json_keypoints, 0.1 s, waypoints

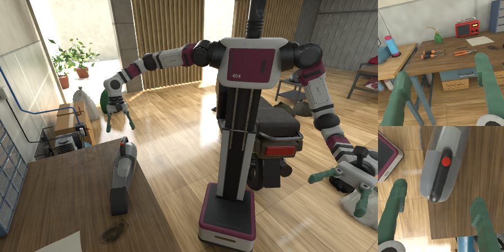R 301 -565 204, 21 11 -97, 46 -89 0, 100. L 529 244 245, 72 -69 -7, -69 -72 9, 100. Camera 952 -35 639, -84 -24 -48, -27 96 -1
{"right": {"points": [275.8, -578.2, 320.7, 273.4, -511.4, 204.4, 328.9, -617.8, 204.1]}, "left": {"points": [443.2, 327.2, 253.1, 488.0, 200.8, 249.9, 570.5, 287.3, 239.5]}}

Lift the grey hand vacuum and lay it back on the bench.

{"right": {"points": [276.9, -576.2, 312.6, 283.8, -527.2, 196.1, 320.8, -598.1, 196.0]}, "left": {"points": [442.8, 327.0, 253.2, 487.6, 200.6, 250.0, 570.1, 287.1, 239.6]}}
